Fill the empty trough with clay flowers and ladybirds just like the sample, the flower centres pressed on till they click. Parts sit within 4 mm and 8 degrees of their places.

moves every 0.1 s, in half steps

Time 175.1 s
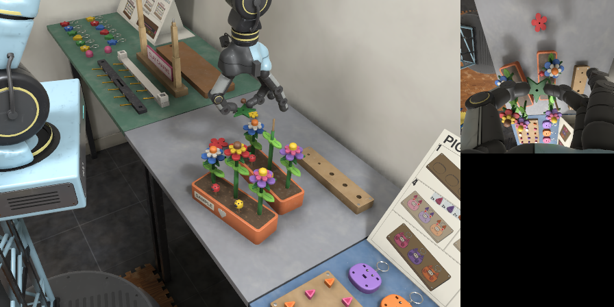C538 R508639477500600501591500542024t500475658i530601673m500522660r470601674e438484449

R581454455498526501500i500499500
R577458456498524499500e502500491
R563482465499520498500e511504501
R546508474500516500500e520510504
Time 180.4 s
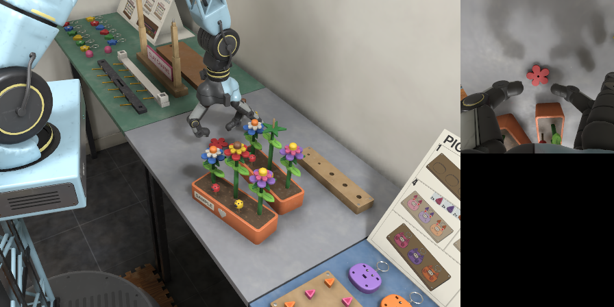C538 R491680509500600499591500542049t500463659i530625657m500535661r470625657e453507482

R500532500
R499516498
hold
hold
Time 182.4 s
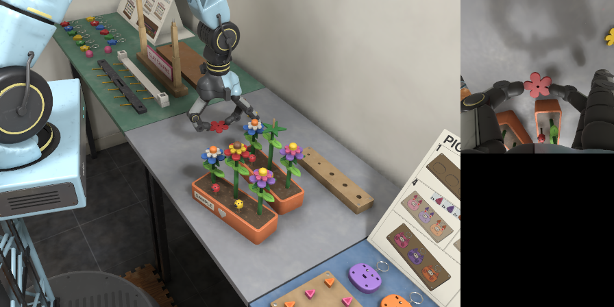C538 R491673509500600501590499543044t500464658i530612668m500531660r470611668e450504481

R514400485498494501500r500492505
R529406472498484501500
R543416462500476500500r500494503
R556432450500470500500
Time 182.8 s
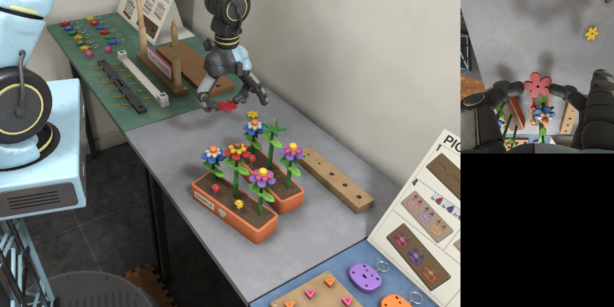C538 R498653503501600501584499554044t500464658i530611668m500531660r470602673e442492467

R563446444498466501500
R566456443498464501500
R566460443500464500500
R566462441500466500500
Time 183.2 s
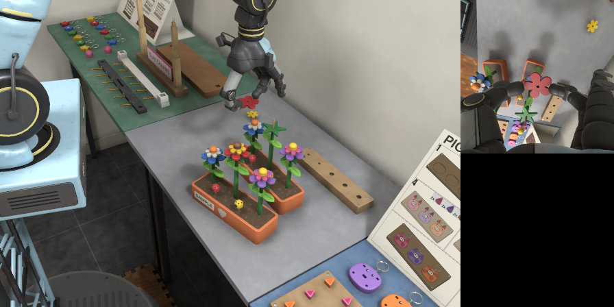C538 R512643490500600501567499575044t500464658i530611668m500531660r470601673e445489455

R564462443500466500500
R563464444500466500500
R563466444500466500500
R555476452500470500500
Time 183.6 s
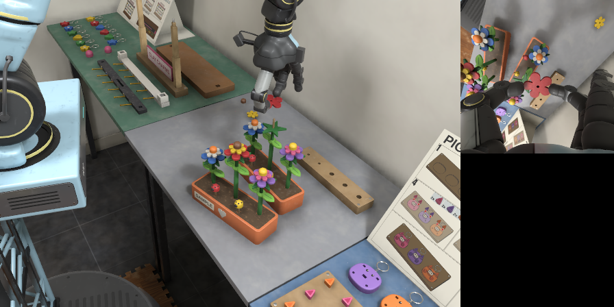C538 R525635478500600501546499589044t500464658i530611668m500531660r470601673e448488446

R543488462498478501500
R525504478498486501500
R510516491
R501514498
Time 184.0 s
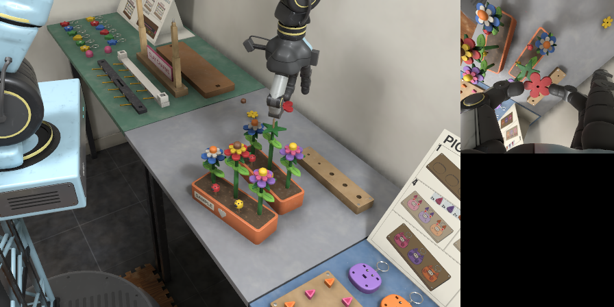C538 R530636474499600500538500593044t500464658i530611668m500531660r470601673e452489443

hold
R500502500499500498500
hold
hold
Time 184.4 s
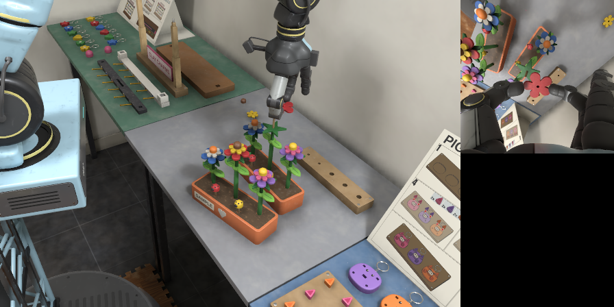C538 R530636474500600500537500593044t500464658i530611668m500531660r470601673e452489444

R488504489
R479506477498500501500
R476506474
R482506480499500502500
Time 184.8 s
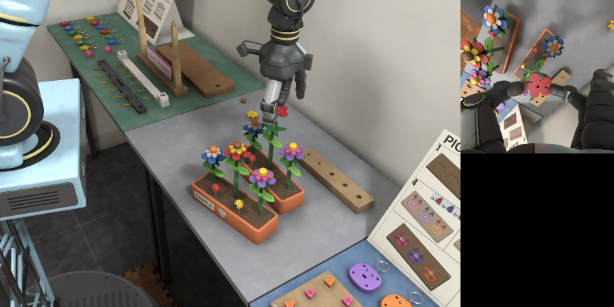C538 R526637470500600499537501593044t500464658i530611668m500531660r470601673e450487442

R490510488
R497512497
R498512501
R500512500
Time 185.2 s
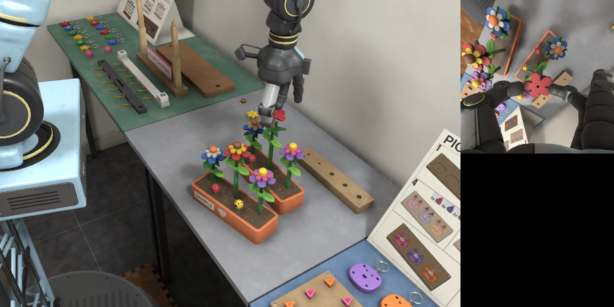C538 R525638469499600499537502593044t500464658i530611668m500531660r470601673e450488442

R499512498
R500510500
R500510500
R500512500
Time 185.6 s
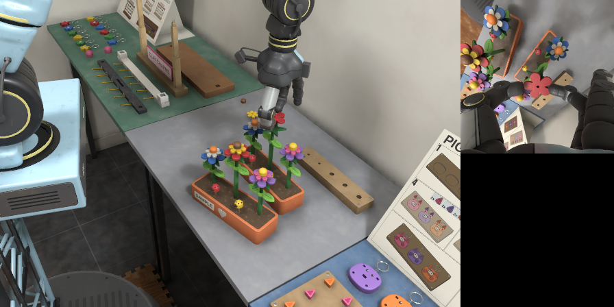C538 R525640469499600499537502593044t500464658i530611668m500531660r470601673e452488443

R500516500
R500520500
R500522500
R500522500
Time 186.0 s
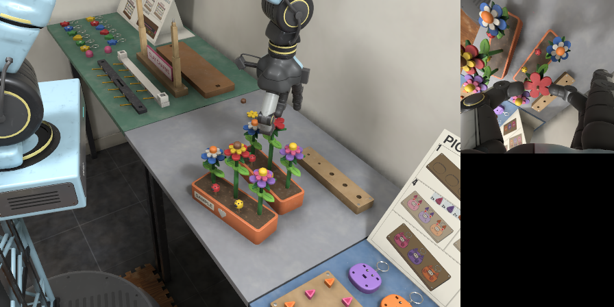C538 R525644469499600499537502593044t500464658i530611668m500531660r470601673e454490443

R500514500
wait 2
R500502500t500502499m500497499
R500504500t500501500m500499500
Rt500500501m500501500
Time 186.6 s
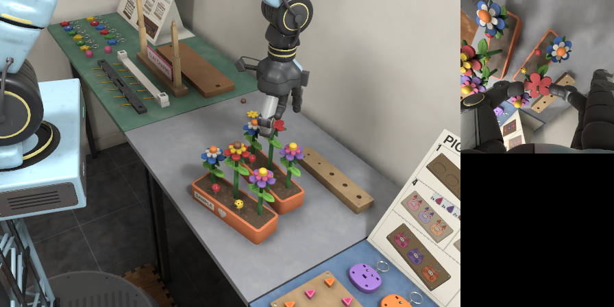C538 R525645469499600499537502593044t500464658i530611668m500531660r470601673e455490444

Rt500499501
R500500500t500498502m500502500
R500496500t500497505i500506496m500506504r500510494
R500488500t500497503i500507495r500515491
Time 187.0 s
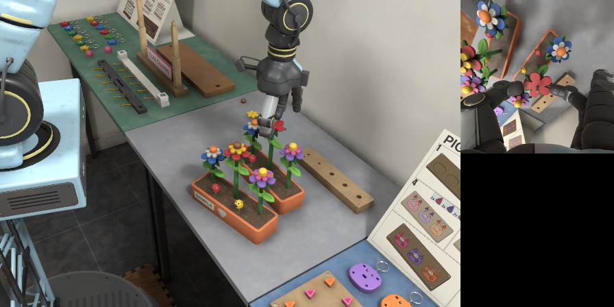C538 R525645469499600499537502593048t500462661i530612668m500534661r470602672e455490444

R501478502t500499500i500510492m500504502r500516490
R500458513t500500499i500509492m500501500r500513491
R496450528500498500500r500509492e456480501
R493478561i500504496r500506495
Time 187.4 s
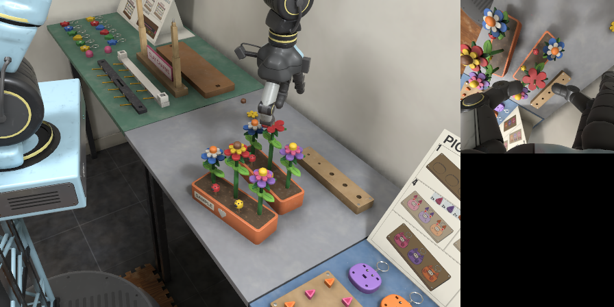C538 R525637472499600499537501593053t500461662i530622659m500537664r470620661e449488443

R491518588500498500500t500502497i500503497m500498498r500504496
R492548598500498500500t500505496m500495496
R491556597500496500500m500495497
R491558597m500496498
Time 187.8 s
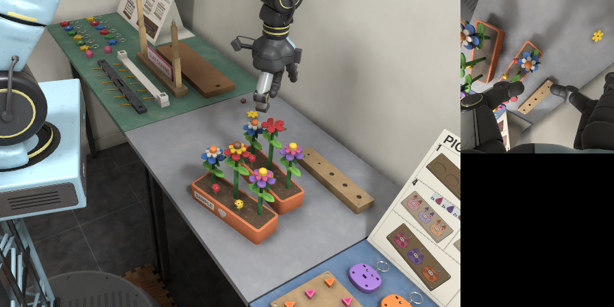C538 R523642489499600499536502593046t500464659i530624657m500534661r470624657e454493454

R491560597502496499500m500496500
R489558595t500501500m500495500
R491556595
R491558597502496499500t500502501m500499500
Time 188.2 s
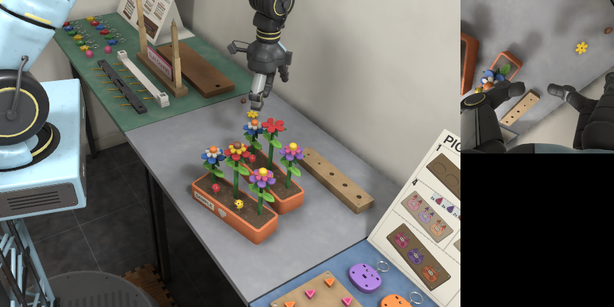C538 R521655512499600499534502594038t500466657i530625657m500528660r470624657e460502467

R491558597t500504500i500499502m500497499r500499501
R491556595t500502500i500500501m500499500r500501500
R491556595503498497500m500499500
R490560593503496497500t500502500m500501500e502548562
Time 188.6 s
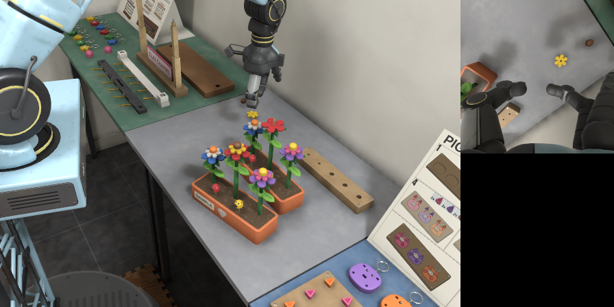C538 R519667533499600499532501595035t500469658i530625657m500527660r470625656e463513482

R491560588e501550560
R493560567502498499500t500501500i500502498m500501500e505546546
R496560543502498499500e508540533
R499548519
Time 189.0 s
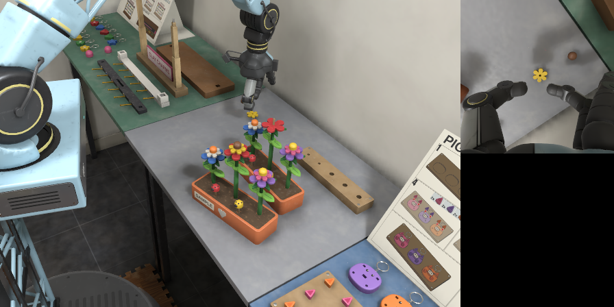C538 R518680548500600499530501595034t500470658i530623659m500527660r470625656e465525493

R500532506
R500514500
hold
hold
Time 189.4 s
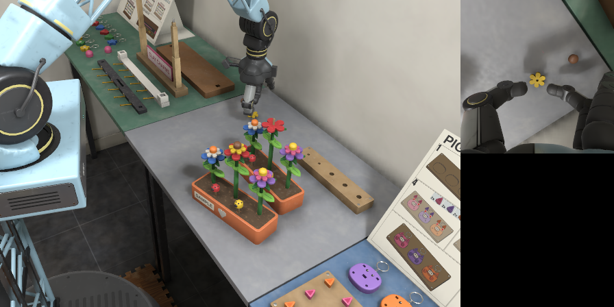C538 R518684548500600500530500596034t500470658i530623659m500527660r470625656e466528495

R500516500
R501530502
R501534502
R500526500t500502500i500502498m500498500
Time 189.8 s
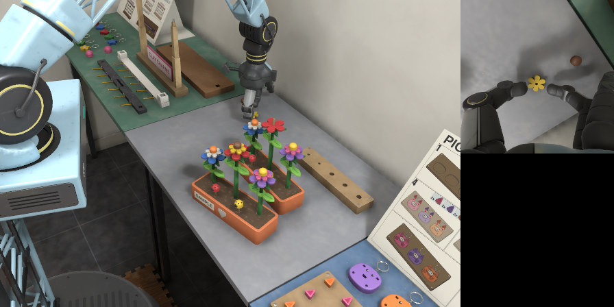C538 R518689549500600500530500596034t500470658i530623659m500527660r470625656e468531496

R502516499t500505500m500495500
hold
R500504500t500504500m500495500
Rt500503500m500495500
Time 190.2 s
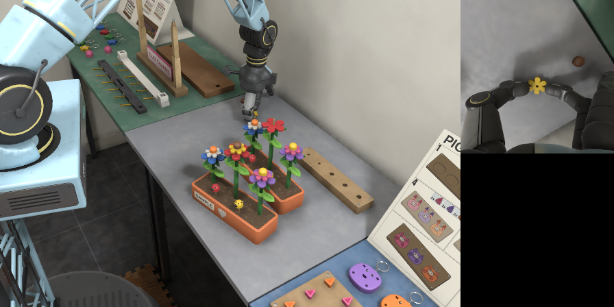C538 R518691549500600500530500596027t500474658i530622659m500524660r470625656e468533497

Rt500499499i500502498m500497499r500498501
R499502498t500501498i500498501m500495497r500495505
R499496498i500495504r500493506
R500486500t500504498i500494505m500495498r500492506
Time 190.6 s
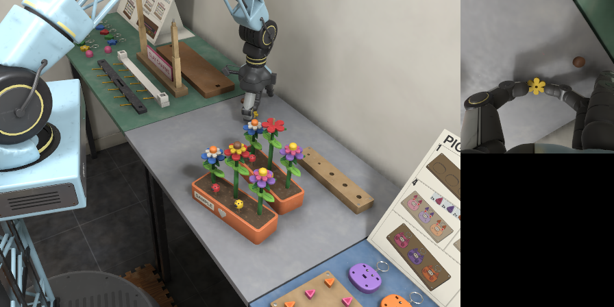C538 R518690549500600500530500596026t500473658i530618662m500522660r470622659e468532497

R500470500i500496503r500492506
R501454496500502500500r500492506
R502432485500506500500i500498501r500492505
R502416470500512500500i500497502r500492505
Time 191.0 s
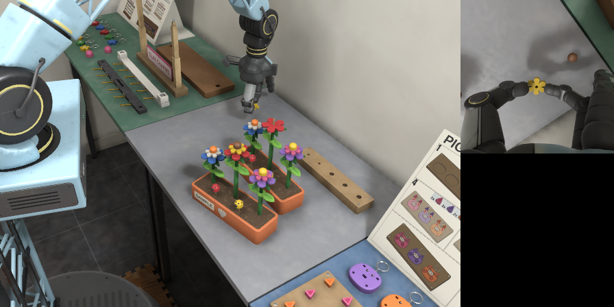C538 R518683548500600500531500595026t500473658i530612667m500522660r470612667e465525493

R504412449500522500500i500496503r500492505
R505422432500530500500i500495503r500492504
R506440421498534501500i500498501r500494503
R504454415499536502500
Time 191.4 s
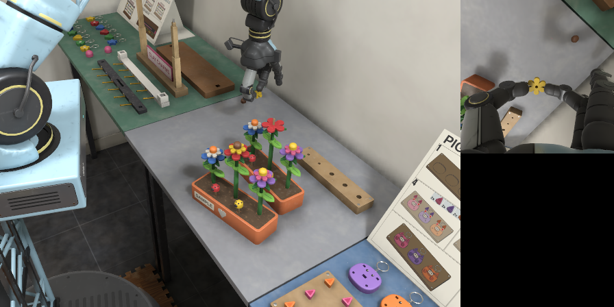C538 R519665536501600501547499588026t500473658i530607671m500522660r470602673e459511482

R506460415499536502500t500504499i500498501
R507462412498538501500
R506462415498538501500e467454460
R504462415498536501500i500497501e467456458
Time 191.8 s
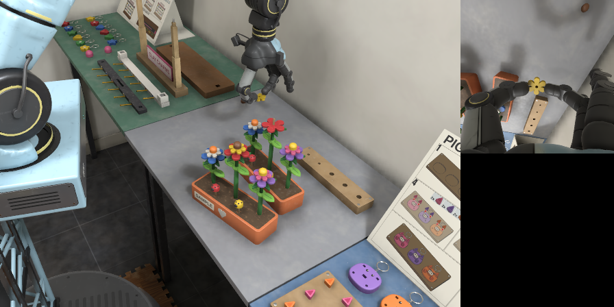C538 R520656518500600500569499572026t500473658i530606671m500523660r470600673e454502473

R506462415498536501500e468460455
R505464413498536501500i500497501e468462455
R503464413500536500500i500497502e468462455
R505462413500536500500
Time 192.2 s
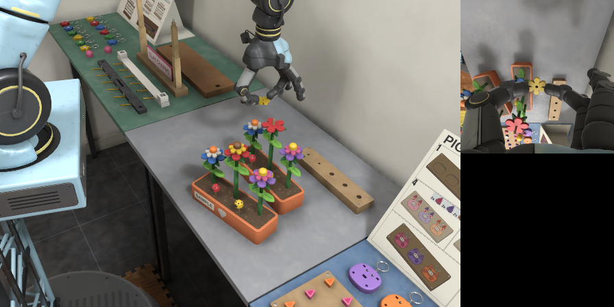C538 R520646497501600501588499548026t500473658i530602673m500523660r470600673e449494464

R506462415498538501500
R506464415499536502500
R504464415499536502500
R506464417498536501500
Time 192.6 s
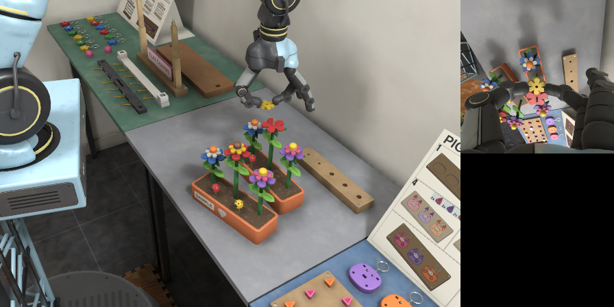C538 R522638479500600501597500522026t500473658i530600674m500523660r470600673e444488455

R504474428498530501500
R502488445498524501500
R503504468498514501500
R502516485498506501500
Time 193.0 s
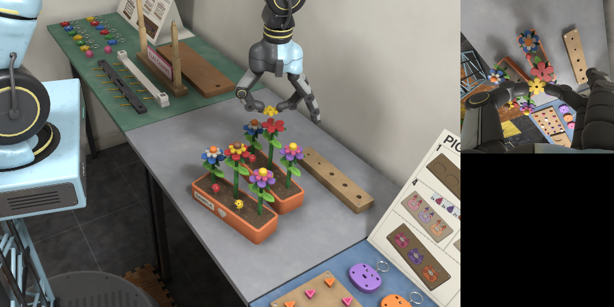C538 R522634467500600500600500504026t500473658i530600674m500523660r470600673e441486450

R501516496
hold
hold
R500502500
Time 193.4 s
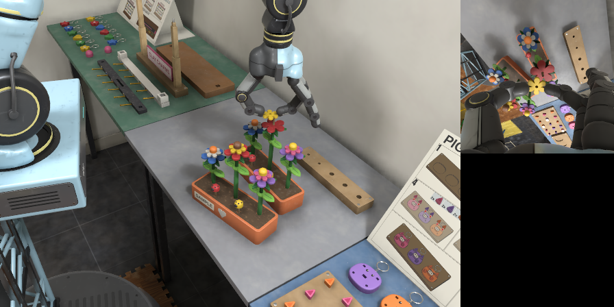C538 R522636466500600500600500503026t500473658i530600674m500523660r470600673e442486451

R502504501
R506504507502500499500
R512504513
R513506515502502501500
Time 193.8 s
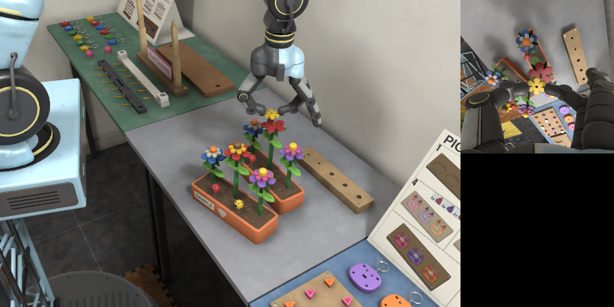C538 R524636468500600501600500503026t500473658i530600674m500523660r470600673e443487451

R512506513
R509508508
R503510503
R500512500
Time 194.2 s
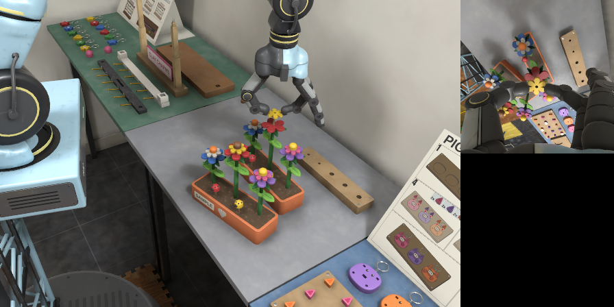C538 R525637469499600501600501503026t500473658i530600674m500523660r470600673e446488453

R500512500
R498512501
R498512501
R499512498
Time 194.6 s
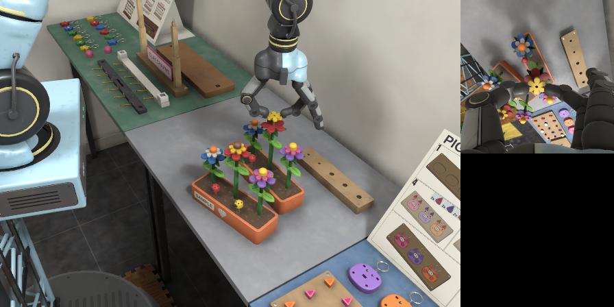C538 R525640470500600501600500503026t500473658i530600674m500523660r470600673e447489453

R500512500
R500516500
R500518500
hold
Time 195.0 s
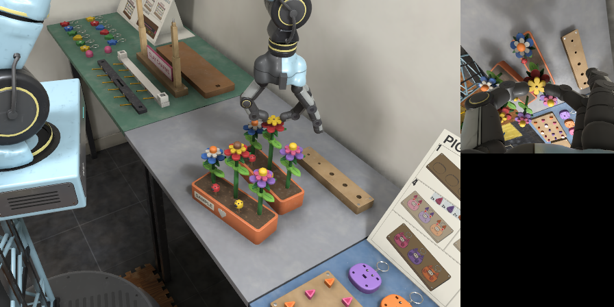C538 R525642470499600501600501503026t500473658i530600674m500523660r470600673e448490454

R499506498
R499502498
hold
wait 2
R500504500t500503499m500496498
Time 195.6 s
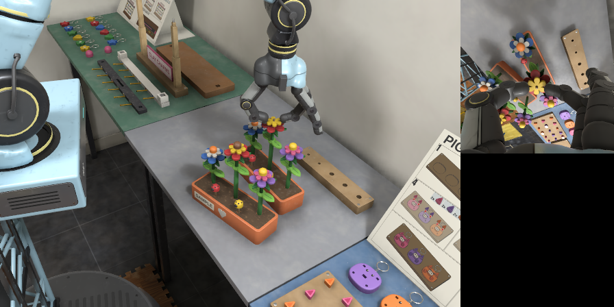C538 R525643469500600501600500503026t500473658i530600674m500523660r470600673e449490454

Rt500501500m500498500
Rt500499500m500501500
hold
R500500500t500498500m500502500
